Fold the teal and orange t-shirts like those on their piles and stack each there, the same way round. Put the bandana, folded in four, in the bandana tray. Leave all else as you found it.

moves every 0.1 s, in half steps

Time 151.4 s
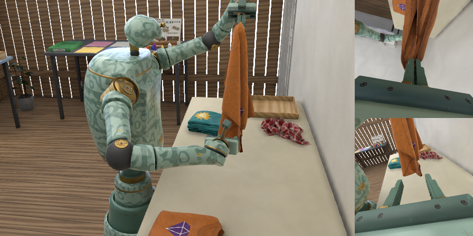C523 R545654559529524593596500471050e458633494 L563567626488557419599500485002e539593702

hold
hold
hold
hold
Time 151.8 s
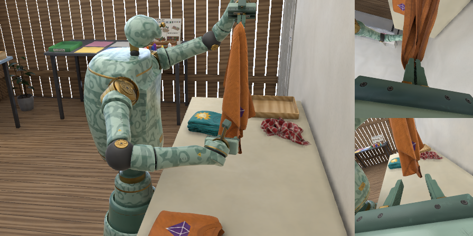C523 R545654559529524593596500471050e458633494 L563567626488557419599500485002e539593702

hold
hold
hold
hold
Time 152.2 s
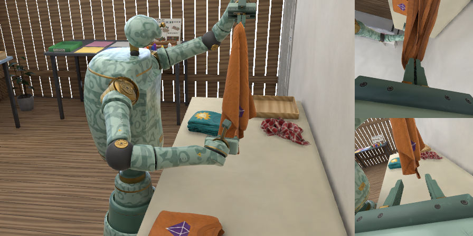C523 R545654559529524593596500471050e458633494 L563567626488557419599500485002e539593702

hold
hold
hold
hold
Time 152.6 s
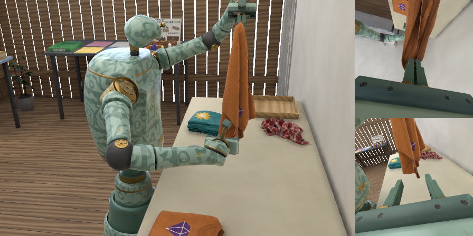C523 R545654559529524593596500471050e458633494 L563567626488557419599500485002e539593702

hold
hold
hold
hold
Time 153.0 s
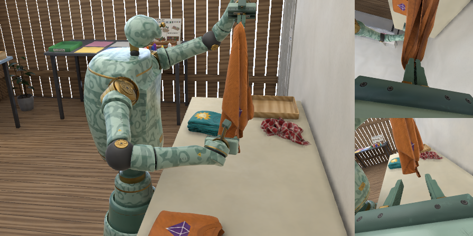C523 R545654559529524593596500471050e458633494 L563567626488557419599500485002e539593702

hold
hold
hold
hold
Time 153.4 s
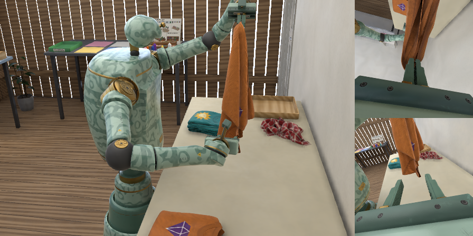C523 R545654559529524593596500471050e458633494 L563567626488557419599500485002e539593702

hold
hold
hold
hold
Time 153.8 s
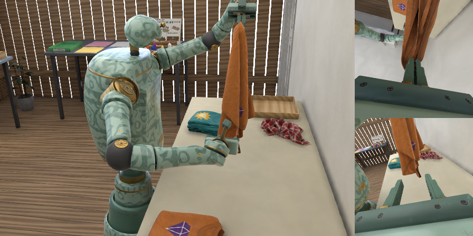C523 R545654559529524593596500471050e458633494 L563567626488557419599500485002e539593702

hold
hold
hold
hold
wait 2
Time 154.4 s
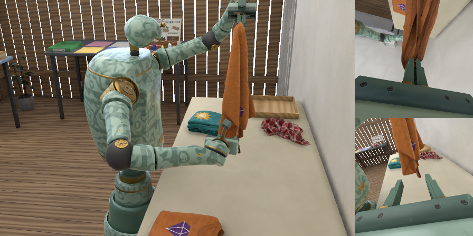C523 R545654559529524593596500471050e458633494 L563567626488557419599500485002e539593702

hold
hold
hold
hold
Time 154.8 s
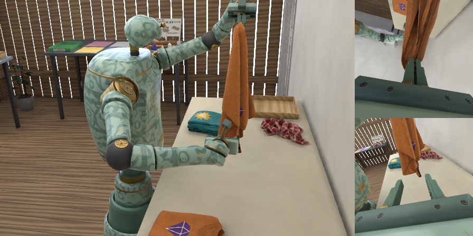C523 R545654559529524593596500471050e458633494 L563567626488557419599500485002e539593702

hold
hold
hold
hold
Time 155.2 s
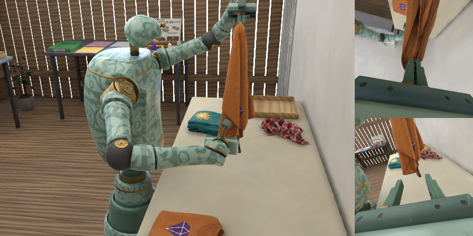C523 R545654559529524593596500471050e458633494 L563567626488557419599500485002e539593702

hold
hold
hold
hold
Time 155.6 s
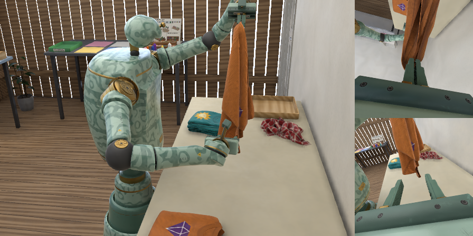C523 R545654559529524593596500471050e458633494 L563567626488557419599500485002e539593702

hold
hold
hold
hold
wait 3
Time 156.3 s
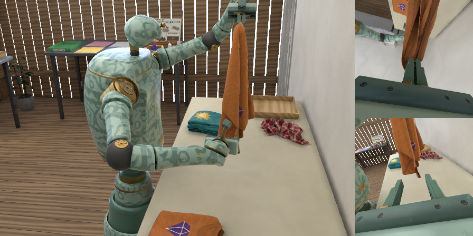C523 R545654559529524593596500471050e458633494 L563567626488557419599500485002e539593702

hold
hold
hold
hold
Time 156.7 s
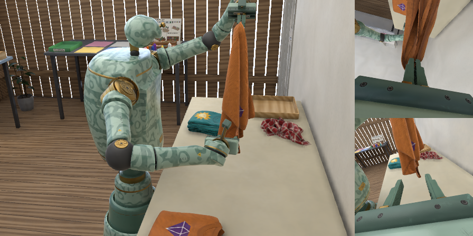C523 R545654559529524593596500471050e458633494 L563567626488557419599500485002e539593702

hold
hold
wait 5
R499496503500502500500 L500498500500496500500
R500494506498504501500 L504498500500490500500
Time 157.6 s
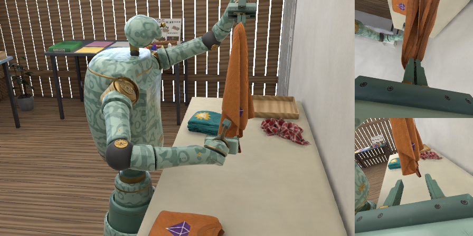C523 R545654559530524593595500470050e458633494 L563567625489558419599500487002e539593702

R501490508498506501500 L507498501502484499500
R502488510500506500500 L510500503503480501500
R503486512500506500500 L512500502503478501500
R503486512498506501500 L511498500502478499500
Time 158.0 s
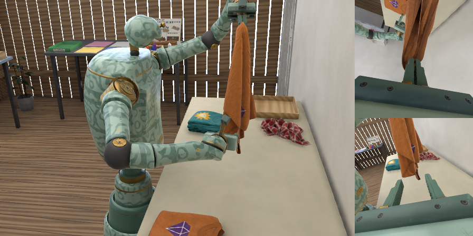C523 R546652562534525591594500465050e457632494 L565567626501559419600501502002e539593704

R503486512498508501500 L511498500502476499500
R503488514500508500500 L511498500502476499500
R503488514500506500500 L509498501501478502500
R503486514500506500500 L511498500501478502500
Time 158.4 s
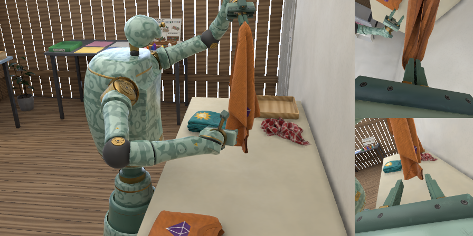C523 R546649564538525589592500461050e457631493 L568567625514560421598501519002e538592706

R503486514500508500500 L512500502502478499500
R503488514498506501500 L512500502502478499500
R503488514498506501500 L510498503503478501500
R503488514500508500500 L511498500503478501500
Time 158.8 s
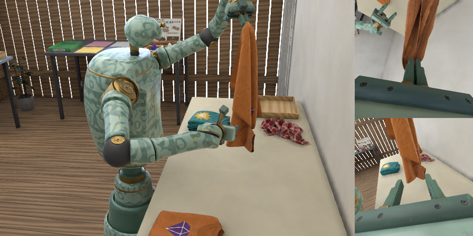C523 R548646567543526587590500456050e457630493 L571567626527562426594501535002e537590708

R503488514500508500500 L511498500502478499500
R501488514498506501500 L511498500502478499500
R502488516498506501500 L512498502502478499500
R504488516500508500500 L510500503503478501500
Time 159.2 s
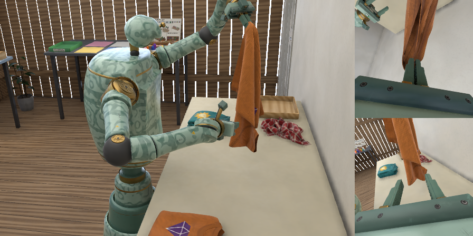C523 R548644571547527584587500451050e457629493 L573567626538563432587501549002e536588708

R504488516500506500500 L510500503503478501500
R503486514498506501500 L511498500502478499500
R504486516498506501500 L511498500502478499500
R504488516500508500500 L512498502503478501500
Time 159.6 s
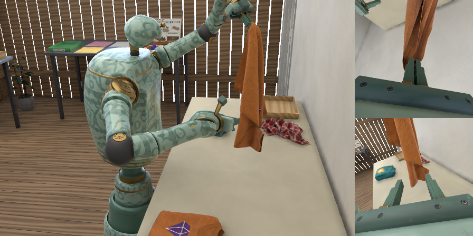C523 R550641574551528582585500447050e459628493 L576567626548564440578500563002e535585707

R502488516500508500500 L512498502501478502500
R502488516498506501500e508486499 L510498503500476500500
R503488518498506501500e511486500 L510498503500476500500
R505488517500506500500e511490500 L512498502500478500500
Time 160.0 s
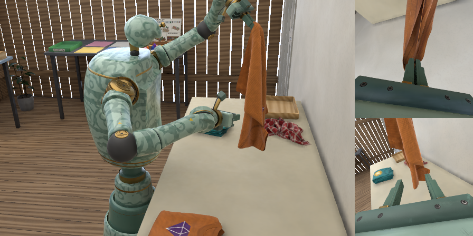C523 R550639578555528579582500443050e461626493 L579567626557565450566501575002e533581706

R503488518500506500500 L511498500500478500500
R502488516500506500503 L511500500502478499500
R502488516500508500500 L512498502502478499500
R503488518500508500500 L510498503500478500500
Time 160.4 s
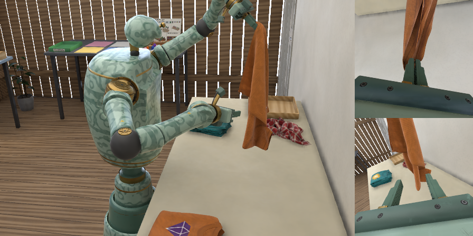C523 R551637581559528576579500439053e463624493 L581567626564565460553500585002e532578703

R504488520500506500500 L510498503500478500500
R504488520498506501500 L512498502500478500500
R503490518499506503500 L512498502501478502500
R501490519501506502500 L509498501501478502500
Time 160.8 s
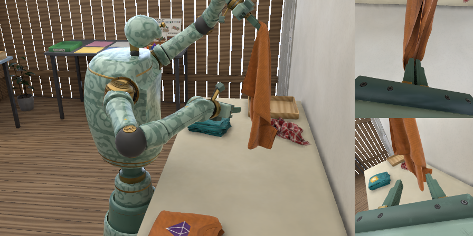C523 R552634585562529573576500435053e467623494 L584567627569566471538501592002e531574700

R502488521500506500500 L510498503500478500500
R504486520500508500500 L512498502500478500500
R504488520500506500500 L512500502500478500500
R504490520500506500503 L512498502502478499500
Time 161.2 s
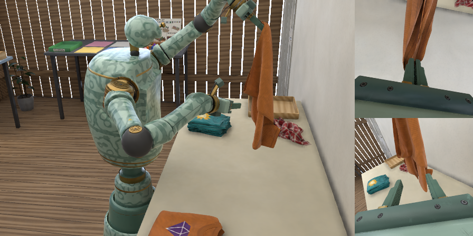C523 R553632590565529570573500432054e471623496 L587567627573566483522500597002e529571695

R502488521500506500500 L512498502500476500500
R502488521500508500500 L510498503500476500500
R503488523500508500500e525500509 L510498503500478500500
R504490522500506500500 L510500503500480500500
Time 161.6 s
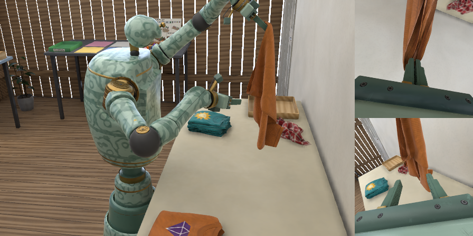C523 R554629595569529567569501428056e476625498 L589567627574567496506500600002e527568689

R502492516498504501500 L507500501500484500500
R500494511500504500500 L504498500502488499500
hold
R499498503 L500498500
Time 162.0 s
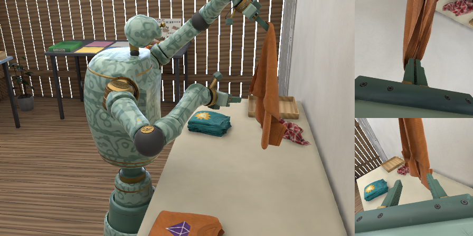C523 R554629596570529565568501427056e480625499 L590567627574567501499500600002e526567685

hold
hold
hold
L498498501500498500500
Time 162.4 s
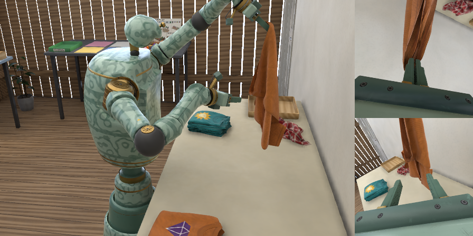C523 R554629597570529565568500427056e480625499 L591567627574567501499500600002e526567685

hold
hold
hold
hold
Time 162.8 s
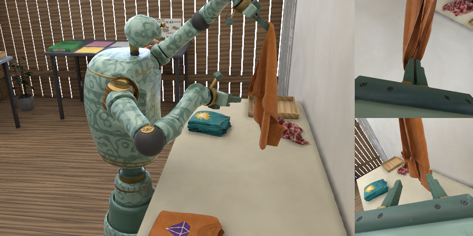C523 R554629597570529565568500427056e480625499 L591567628574567502498500600002e526567685

hold
hold
hold
hold
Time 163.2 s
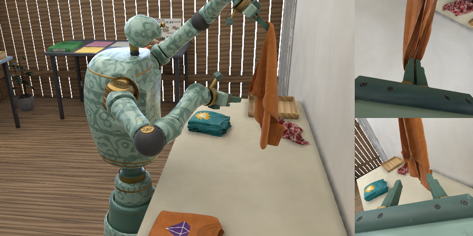C523 R554629597570529565568500427056e480625499 L591567627574567502498500600002e526567685

R498498501
hold
hold
hold
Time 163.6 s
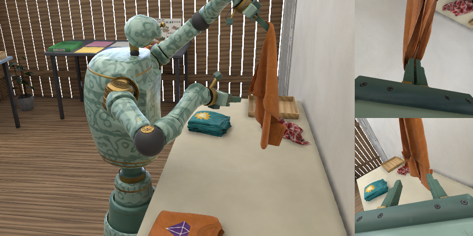C523 R554628597570529565568500427056e480625499 L591567627574567502498500600002e526567685

hold
hold
hold
hold
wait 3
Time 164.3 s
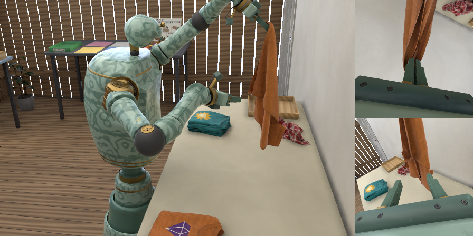C523 R554628597570529565568500427056e480625499 L591567627574567502498500600002e526567685

hold
hold
hold
hold
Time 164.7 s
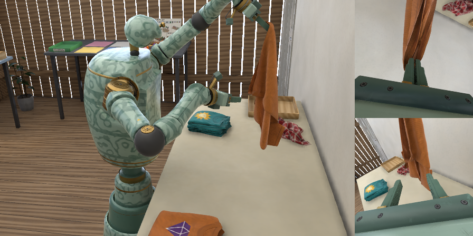C523 R554628597570529565568500427056e480625499 L591567627574567502498500600002e526567685

hold
hold
hold
R506498515496502501500
R515496533495506504497
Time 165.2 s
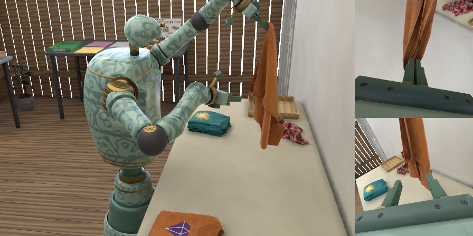C523 R555628599571530564567500426056e482625500 L590567627574567502498500600002e526567685

R525496546494508507500
R530496555493510509500
R530496555493512509500
R529496551493512509500
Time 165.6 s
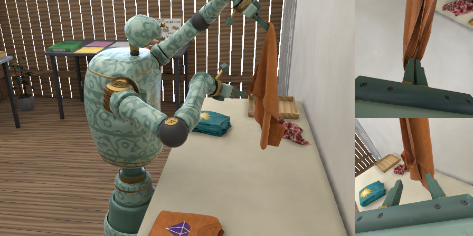C523 R562628610573538557561501421053e497623511 L591567628574567502498500600002e526567685

R529498545491512510500
R527500541490512508500
R527500535493508505500e539474545
R527500530497504503500
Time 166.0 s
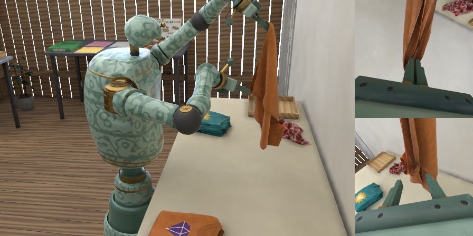C523 R568628618574545550556499417053e508618522 L591567628574567502498500600002e526567685

R526502526499502503500
R525508525
R526512522
R526516517
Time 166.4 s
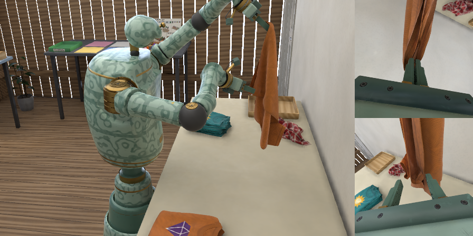C523 R574630624574546549555500417053e513618529 L591567628574567502498500600002e526567685

R525520514
R524522512
R520518507
R512512504
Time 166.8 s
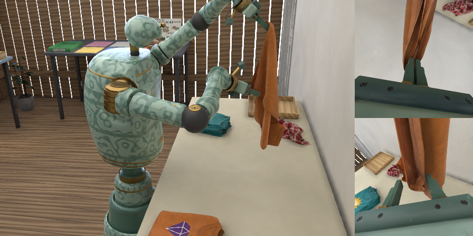C523 R579635626574546549555500417053e514622532 L591567628574567502498500600002e526567685

hold
hold
hold
R500500500
R500500500500500500489
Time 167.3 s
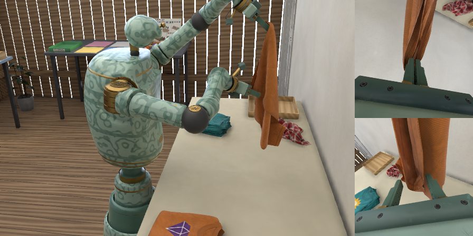C523 R580635626574546549555499417053e515622532 L591567628574567502498500600002e526567685

R502502499
R504502499500500500477
hold
hold
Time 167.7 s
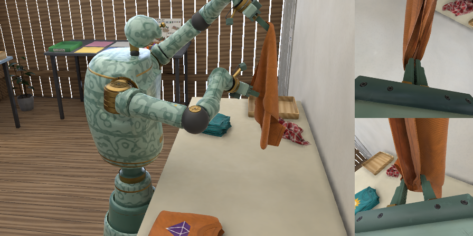C523 R581635626574546549555500417030e515623532 L591567628574567502498500600002e526567685

hold
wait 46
R498500501500500500490
R498500501500500500490
R498500501500500500490
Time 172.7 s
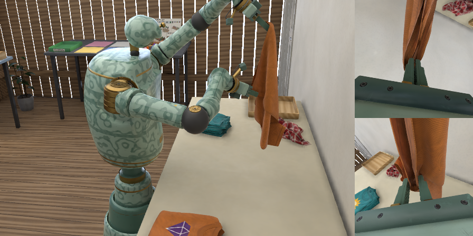C523 R580636626574546549555500417020e515623532 L591567628574567502498500600002e526567685

hold
hold
hold
hold
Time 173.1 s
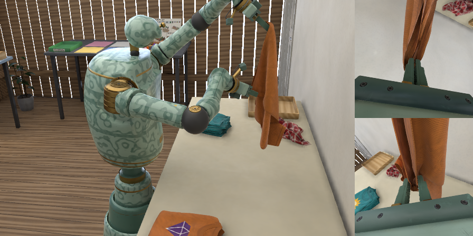C523 R580636626574546549555500417018e515623532 L591567628574567502498500600002e526567685

hold
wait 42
R500498500500500500491
R500498500500500500491
R498498501500500500493
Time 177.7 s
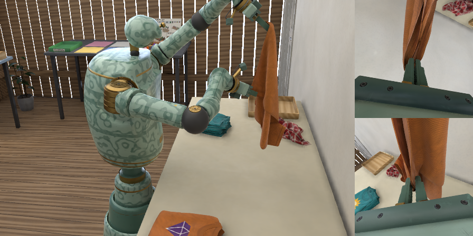C523 R581636626574546549555500417009e515623532 L591567628574567502498500600002e526567685

hold
hold
hold
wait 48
R495496493 L495500504500506500500
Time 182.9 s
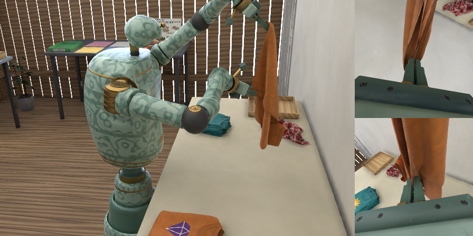C523 R580636626574546549555500417003e515623532 L591567628574567501499500600002e526567685

R490492487498496501500 L493502509500512500500
R484486483495494504500 L490504517498518501500
R481484480494492507500 L488506518499522503500
R481482475496492506500 L488506520501524502500
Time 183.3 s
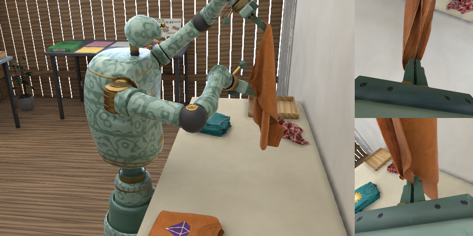C523 R577633621570550551559499419003e513620528 L589568631573567490513500599002e528569693

R481482475496490506500 L488508518501524502500
R481482475494490507500 L488508518501524502500
R481484475494492507500 L488510518501524502500
R482484477496492506500 L488510518501524502500
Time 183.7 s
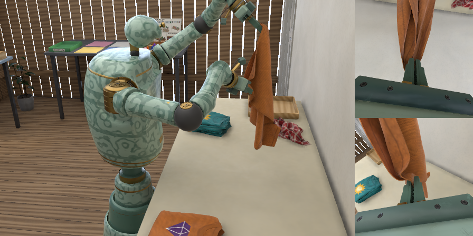C523 R574629616565555553564499423003e509616523 L586571635570568478531499595002e530574703

R482484477496492506500 L488510518501524502500
R481482475494492507500e484474483 L485508517501524502500
R481480475493490505500e482474481 L484510515499524503500e509530529
R482482477496490506500 L487510516501524502500
